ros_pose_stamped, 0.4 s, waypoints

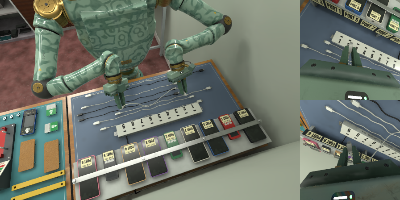R 396 -83 163, 59 -3 -80, -48 78 -39, 15. L 411 233 160, 59 13 -80, 22 -98 0, 11. Base. Camera 755 -42 832, -45 13 -88, 29 96 -1
right_pose: {position: {x: 0.3963, y: -0.0827, z: 0.1631}, orientation: {x: -0.308, y: 0.898, z: -0.117, w: 0.291}}
right_gripper: {position: 0.0149}
left_pose: {position: {x: 0.4111, y: 0.2330, z: 0.1599}, orientation: {x: -0.942, y: -0.104, z: -0.318, w: 0.033}}
left_gripper: {position: 0.0109}
base: {forward: 0.0000, left: 0.0000, turn_left: 0.000}

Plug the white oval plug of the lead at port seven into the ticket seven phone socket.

right_pose: {position: {x: 0.4179, y: -0.0293, z: 0.1482}, orientation: {x: -0.120, y: 0.915, z: -0.050, w: 0.381}}
right_gripper: {position: 0.0003}
left_pose: {position: {x: 0.4517, y: 0.2003, z: 0.1391}, orientation: {x: -0.941, y: -0.032, z: -0.337, w: 0.013}}
left_gripper: {position: 0.0004}
base: {forward: -0.0001, left: -0.0001, turn_left: 0.000}
